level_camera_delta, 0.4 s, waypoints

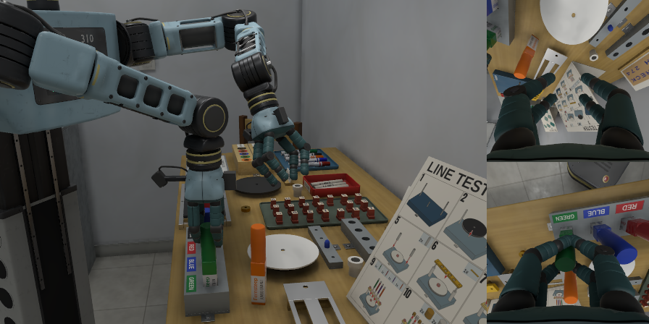R -71 351 704, 0 100 0, 4 0 100, 0, tips 20 0 127, 19 7 132, -19 0 127, -19 -7 132. L 82 271 813, 30 86 -41, 81 0 59, 36, tips 19 26 131, 19 -26 131, -19 -26 131, -19 26 131. Base. Camera 487, -1 29 96, 100 2 0

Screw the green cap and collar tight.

R500500499500533500525t499478504i500515499m500522504r500485499 L500500501500500500499t500500500i500500500m500500500r500500500 B500500500
